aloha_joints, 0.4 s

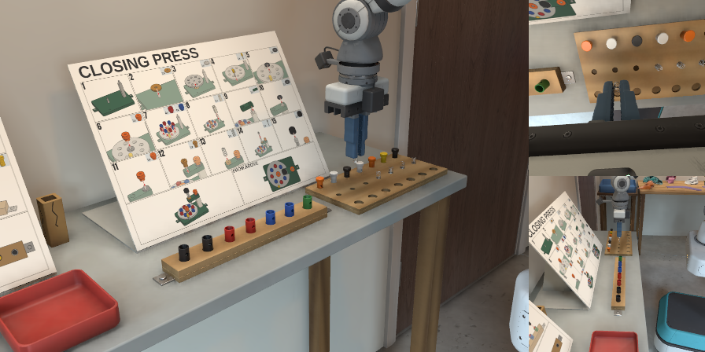R joints -25 22 110 0 48 12, 500 206 80, 1 1 -100, 22 -98 0, 8. Torso joints 398. Camera -276 777 424, 83 -42 -38, -46 -89 -3
[-0.438, 0.379, 1.919, 0.002, 0.835, 0.217, 0.07, 0.398]

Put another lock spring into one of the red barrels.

[-0.636, 0.432, 1.812, 0.002, 0.891, 0.415, 0.05, 0.398]
